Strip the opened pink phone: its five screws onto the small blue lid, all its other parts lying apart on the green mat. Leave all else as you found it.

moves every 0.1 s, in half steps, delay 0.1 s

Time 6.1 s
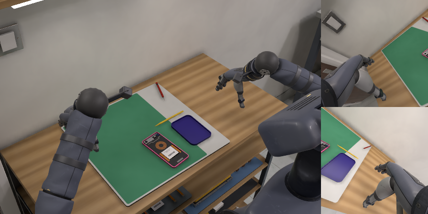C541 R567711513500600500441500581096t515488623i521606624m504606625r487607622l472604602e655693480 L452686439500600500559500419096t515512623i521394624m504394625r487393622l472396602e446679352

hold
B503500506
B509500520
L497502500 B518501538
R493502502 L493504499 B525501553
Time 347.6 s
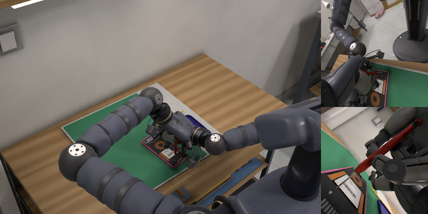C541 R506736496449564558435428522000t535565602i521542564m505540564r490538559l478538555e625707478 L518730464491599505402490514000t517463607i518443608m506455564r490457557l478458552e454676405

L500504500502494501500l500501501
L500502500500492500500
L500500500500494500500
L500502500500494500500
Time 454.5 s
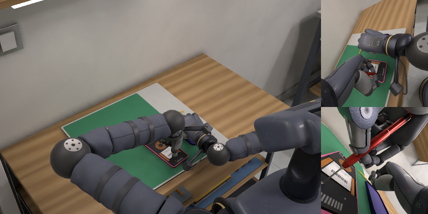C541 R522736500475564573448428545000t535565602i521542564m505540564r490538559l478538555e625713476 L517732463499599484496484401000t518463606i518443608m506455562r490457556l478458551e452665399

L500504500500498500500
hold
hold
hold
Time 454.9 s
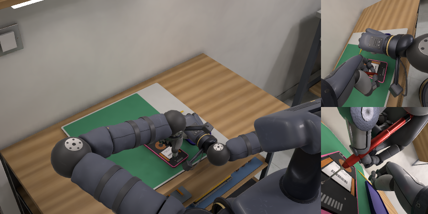C541 R522736500475564573448428545000t535565602i521542564m505540564r490538559l478538555e625713476 L517732463499599484498484401000t518463606i518443607m506455562r490457556l478458551e452665399

hold
hold
hold
hold
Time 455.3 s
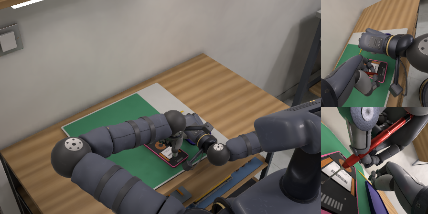C541 R522736500475564573448428545000t535565602i521542564m505540564r490538559l478538555e625713476 L517733463499599484498484401000t518463606i518443607m506455562r490457556l478458551e452665399

hold
L500502500500494500500e503492503
L498502499500488500500
L500504500499480502500
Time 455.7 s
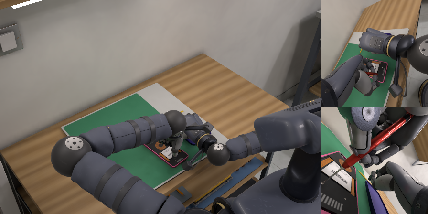C541 R522736500475564573448428545000t535565602i521542564m505540564r490538559l478538555e625713476 L517732463500599485501485401000t518463606i518443608m506455562r490457556l478458551e453664400

L500504500499474502500
L498502499500472500500
L498502499500472500500
L500504500500470500500
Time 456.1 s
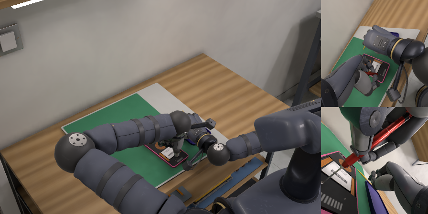C541 R522736500475564573448428545000t535565602i521542564m505540564r490538559l478538555e625713476 L517732463503599485520484403000t518463606i518443608m506455562r490457556l478458551e454664402

L500504500500470500500
L501502498499472502500
L500502500499472502500
L500504500500470500500e514492517
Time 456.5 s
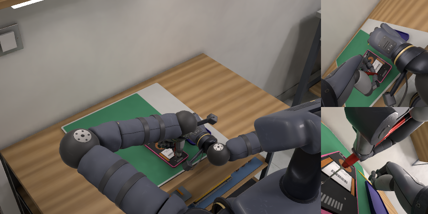C541 R522736500475564573448428545000t535565602i521542564m505540564r490538559l478538555e625713476 L517732463506599485540484410000t518463606i518443608m506455562r490457556l478458551e456663405

L500504500500470500500
L501500498500472500500t500493496
L501500498500472500500
L500500500499472502500
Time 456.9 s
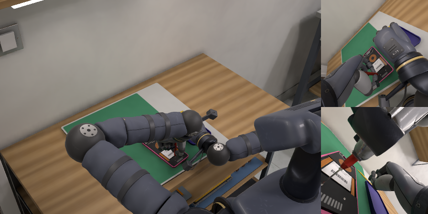C541 R522736500475564573448428545000t535565602i521542564m505540564r490538559l478538555e625713476 L517733463509599487559484421000t518463606i518443608m506455562r490457556l478458551e459662408

L500500500499472502500
L501500498500472500500
L501500498500470500500
L501500498500470500500
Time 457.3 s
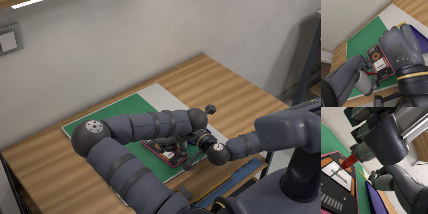C541 R522736500475564573448428545000t535565602i521542564m505540564r490538559l478538555e625713476 L517733463511599489575484435000t518463606i518443608m506455562r490457556l478458551e462663412

L501500498500472500500e513498513
L500500500500472500500
L500500500500472500500
L501500498500472500500
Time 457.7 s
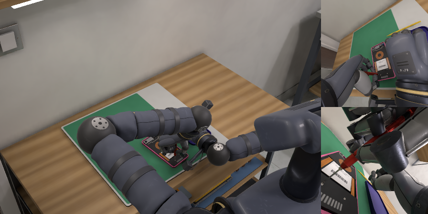C541 R522736500475564573448428545000t535565602i521542564m505540564r490538559l478538555e625713476 L518733463513599492587484454000t518463606i518443608m506455562r490457556l478458551e465663415

L501500498500472500500
L501502498500472500500e514498511
L501502498498472499500
L500500500498472499500
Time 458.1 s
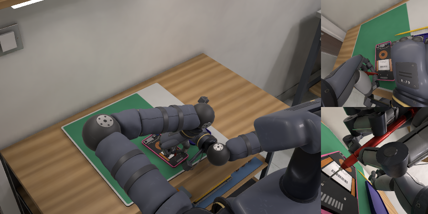C541 R522736500475564573448428545000t535565602i521542564m505540564r490538559l478538555e625713476 L518733462515599495595484473000t518463606i518443608m506455562r490457556l478458551e468663417

L500500500500472500500
L500500500499472502500
L501500498499472502500e515488510
L503500500500472500500e521474509
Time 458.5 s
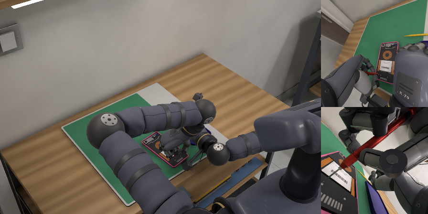C541 R522736500475564573448428545000t535565602i521542564m505540564r490538559l478538555e625713476 L518733462516599498599484494000t518463606i518443608m506455562r490457556l478458551e470664420

L503500500500472500500
L500500500500478500500e509492505
L500502500500486500500e510486503
hold
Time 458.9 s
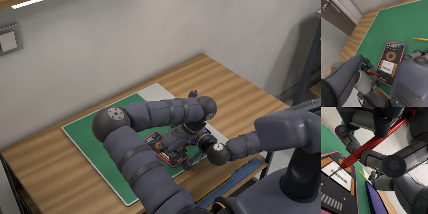C541 R522736500475564573448428545000t535565602i521542564m505540564r490538559l478538555e625713476 L518733463516599501598484513000t518463606i518443608m506455562r490457556l478458551e473660421

L500500500500498500500
hold
hold
hold
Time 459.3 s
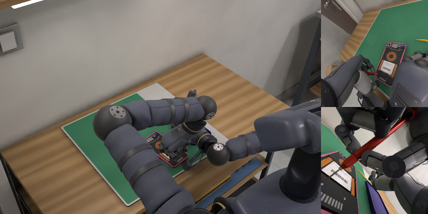C541 R522736500475564573448428545000t535565602i521542564m505540564r490538559l478538555e625713476 L518733463516599501598484514000t518463606i518443608m506455562r490457556l478458551e474659421

hold
L500498500
L500494500
L500492500
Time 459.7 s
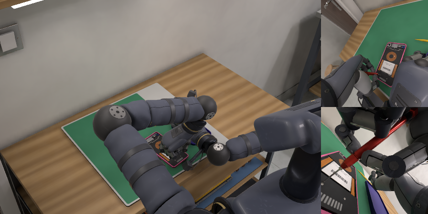C541 R522736500475564573448428545000t535565602i521542564m505540564r490538559l478538555e625713476 L518733463516599501598484514000t518463606i518443608m506455562r490457556l478458551e474659421

L500492500t499493496i501506497
L498494499
L498494499
hold
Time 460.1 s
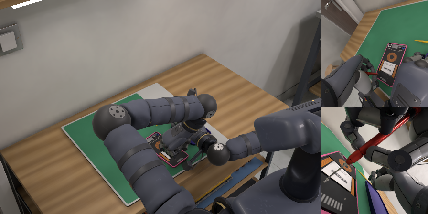C541 R522736500475564573448428545000t535565602i521542564m505540564r490538559l478538555e625713476 L518731463516599501598484514000t517463606i518443608m506455562r490457556l478458551e474658421

hold
Lt500495497i501504498
hold
Lm500500501
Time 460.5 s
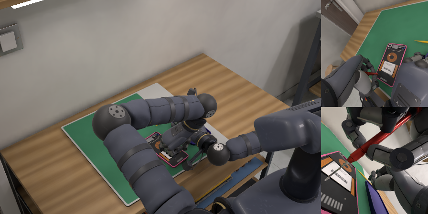C541 R522736500475564573448428545000t535565602i521542564m505540564r490538559l478538555e625713476 L518731463516599501598484514000t517464606i519443608m506455562r490457556l478458551e474658421

hold
hold
R503496503 L500490500500512500500
R505494507 L502482501500524500500
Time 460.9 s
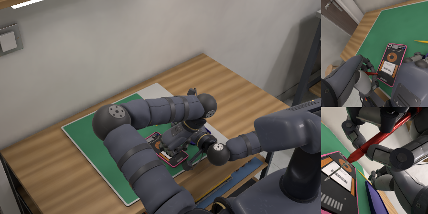C541 R522736500475564573448428545000t535565602i521542564m505540564r490538559l478538555e625713476 L518731463516599501598484513000t517464606i519443608m506455563r490457556l478458551e474658421

R508494515 L502478504500532500500
R513494521 L506482508500536500500
R520494529 L510488516500536500500
R522496533 L515496523500536500500
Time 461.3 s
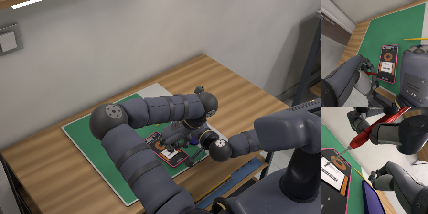C541 R525735504475564573448428545000t535565602i521542564m505540564r490538559l478538555e628712476 L519727464516599497598484489000t517464606i519443608m506455563r490457556l478458551e473656419

R525496542 L517498527500536500500
R527496543e530482504 L517500527500536500500
R528498544e530480504 L518500525501534498500
R529500547 L518500525501534498500
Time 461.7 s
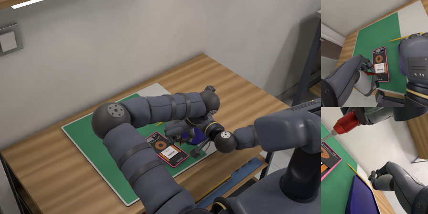C541 R530734512475564573448428545000t535565602i521542564m505540564r490538559l478538555e634709477 L522726469514599493591484463000t517464606i519443608m506455563r490457556l478458551e474656420

R529502547 L517500527500536500500
R528502544 L517500527502536501500e506494502
R527502540 L518500525503536500500
R523502535 L516498524500536500500
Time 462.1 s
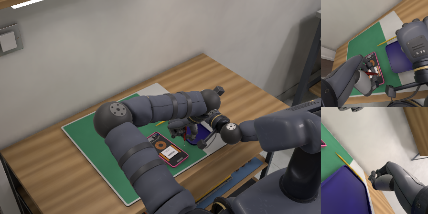C541 R536735523475564573448428545000t535565602i521542564m505540564r490538559l478538555e641707477 L526726475512599490578484440000t517464606i519443608m506455563r490457556l478458551e475656421

R517504530 L516498524500536500500
R514506524 L517500527501536498500
R512506517 L518500525501536498500
R507504511 L518498525500534500500
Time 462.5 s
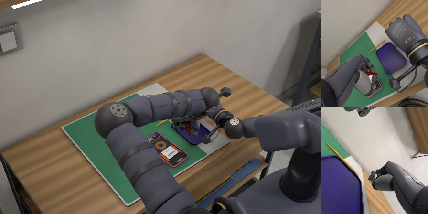C541 R540736529475564573448428545000t535565602i521542564m505540564r490538559l478538555e645706476 L530726481508599486556484419000t517464606i519443608m506455563r490457556l478458551e475658422

Re499496502 L518498525500534500500
L516500524500536500500
L514502524501536498500
L513506521501536498500e500508503
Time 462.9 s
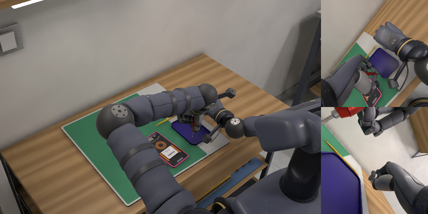C541 R541736530475564573448428545000t535565602i521542564m505540564r490538559l478538555e645706476 L533726486504599484535484408000t517464606i519443608m506455563r490457556l478458551e476659423

L510514516500534500500
L505520509500534500500
L501522506501528498500
L497516503501522498500
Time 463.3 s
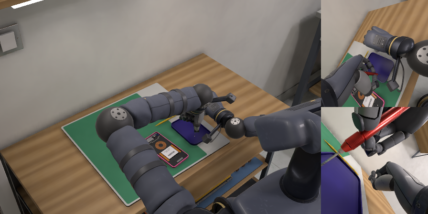C541 R541736530475564573448428545000t535565602i521542564m505540564r490538559l478538555e645706476 L535730489500599484510484402000t517464606i519443608m506455563r490457556l478458551e475662423

L500510500
hold
hold
hold
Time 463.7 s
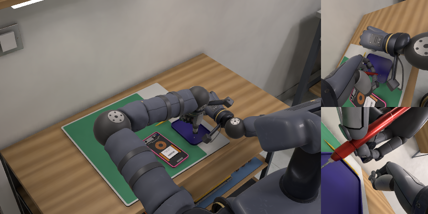C541 R540736530475564573448428545000t535565602i521542564m505540564r490538559l478538555e645706476 L535732490500599484503484401000t517464606i519443608m506455563r490457556l478458551e474664423

R500500500
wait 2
L498504499
L498508499
L499508502
L496504505
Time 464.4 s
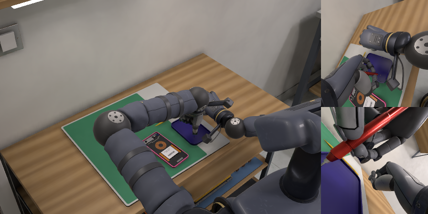C541 R541736530475564573448428545000t535565602i521542564m505540564r490538559l478538555e645706476 L535732490500599484503484401000t517464606i519443608m506455563r490457556l478458551e474665422

L495504506
L495504506
L495502506
L494502508
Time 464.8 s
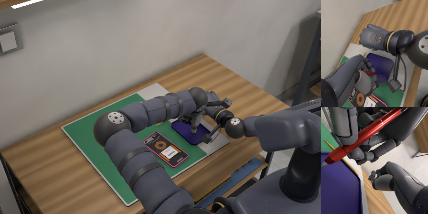C541 R541736530475564573448428545000t535565602i521542564m505540564r490538559l478538555e645706476 L534734491500599484503484401000t517464606i519443608m506455563r490457556l478458551e474666423

L494500508
L494500508
L494496508
L495492506
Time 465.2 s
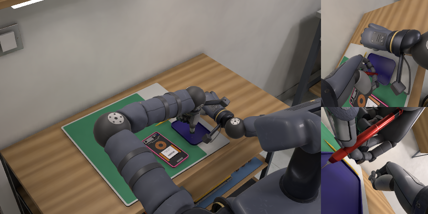C541 R541736530475564573448428545000t535565602i521542564m505540564r490538559l478538555e645706476 L532734493500599484503484401000t517464606i519443608m506455563r490457556l478458551e474666423

L497486503
L500484500
L501488498
L501492498
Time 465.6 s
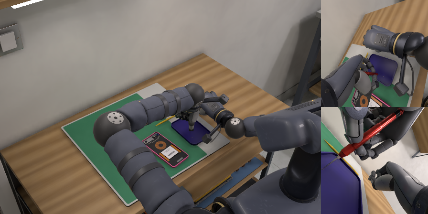C541 R541736530475564573448428545000t535565602i521542564m505540564r490538559l478538555e645706476 L532731493500599484503484401000t517464606i519443608m506455563r490457556l478458551e474666423

hold
hold
hold
R497496495 L498490496
R495494491 L496482492e496480492
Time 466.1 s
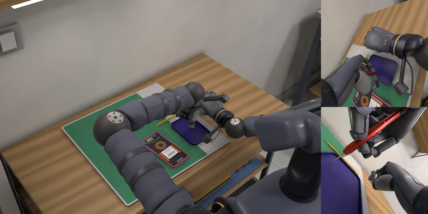C541 R541736530475564573448428545000t535565602i521542564m505540564r490538559l478538555e645706476 L532730493500599484503484401000t517464606i519443608m506455563r490457556l478458551e473665422

R496494492 L491484477e486480483
R499496494 L485492459
R493496486 L477498440
R485494474 L471500429
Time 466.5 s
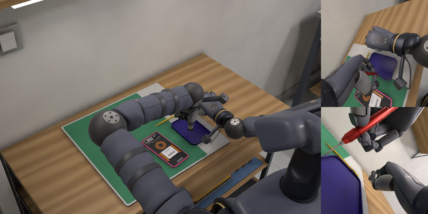C541 R540735528475564573448428545000t535565602i521542564m505540564r490538559l478538555e645706477 L530728488500599484503484401000t517464606i519443608m506455563r490457556l478458551e470662419

R479496462e482500503 L472500430
R477496455 L477500437t501495498
R474498453 L481500451
R473502451 L485504464
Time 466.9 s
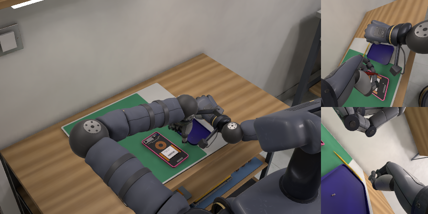C541 R536734521475563573448427545000t535565602i521542564m505540564r490538559l478538555e641706477 L524728473500599485503485401000t517464606i519443608m506455563r490457556l478458551e461661409

R474502453 L491508480499502502500
R476502454 L498514490
R479504459e473512498 L501514496
R483506468e477506499 L500512500
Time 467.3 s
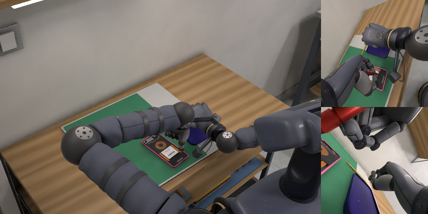C541 R530734510475564573448428545000t535565602i521542564m505540564r490538559l478538555e635710477 L522730468499599484503484401000t518464606i519443608m506455563r490457556l478458551e458662406

R488508477
R493506486 L500502500
R497504495
R498502499
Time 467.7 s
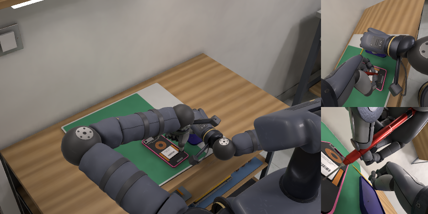C541 R527736505475564573448428545000t535565602i521542564m505540564r490538559l478538555e631712476 L522731468499599484503484401000t518464606i519443608m506455563r490457556l478458551e457662406

hold
hold
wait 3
L500502500502512504500
L503502500502528507500
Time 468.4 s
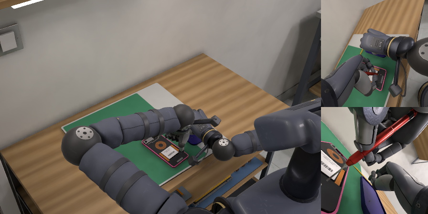C541 R527736505475564573448428545000t535565602i521542564m505540564r490538559l478538555e631712476 L522731468499599484503484401000t518464606i519443608m506455563r490457556l478458551e458663406

L503500500501548506500e493498489
L502498501500564503500
L502496501500578500500
L502498501501586498500t501494497
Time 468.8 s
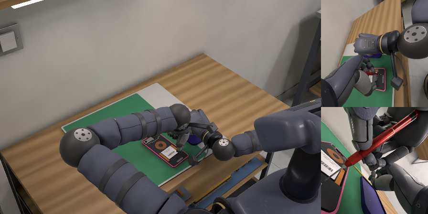C541 R527736505475564573448428545000t535565602i521542564m505540564r490538559l478538555e631712476 L522732468490599486470484406000t518464606i519443608m506455563r490457556l478458551e456663404

L500500500501588498500t501493497i501505498
L502498501500588500500t501493496i501506497
L502498501500590500500m500500499e506526515
L503500500500588500500
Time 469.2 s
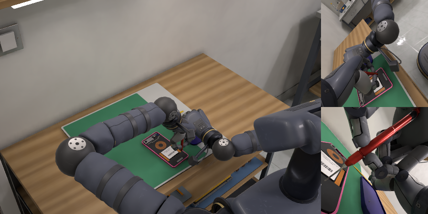C541 R527736505475564573448428545000t535565602i521542564m505540564r490538559l478538555e631712476 L522731469485599495419484443000t518463606i519443608m506455563r490457556l478458551e454669403

L503500500501578498500
L501502498500566500500
L501502498502550501500
L501502498500532500500
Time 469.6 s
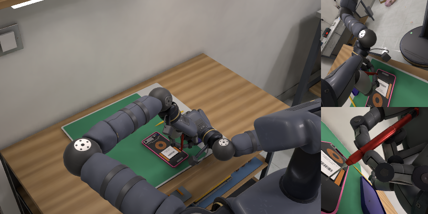C541 R527736505475564573448428545000t535565602i521542564m505540564r490538559l478538555e631712476 L523731469485599504401485497000t518463606i519443608m506455563r490457556l478458551e457675408

L500502500500516500500
L500504500
hold
L500502500500498500500
